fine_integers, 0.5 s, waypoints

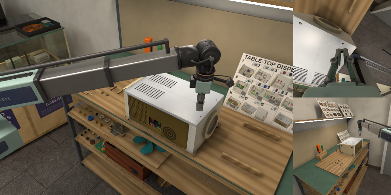R 648 -617 243, 0 1 -100, -87 -50 0, 7. Base. Camera -32 -926 829, 61 52 -60, 63 -77 -2
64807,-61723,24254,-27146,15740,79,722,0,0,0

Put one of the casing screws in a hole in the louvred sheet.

64817,-62322,22925,-27183,15723,92,0,-6,-2,1
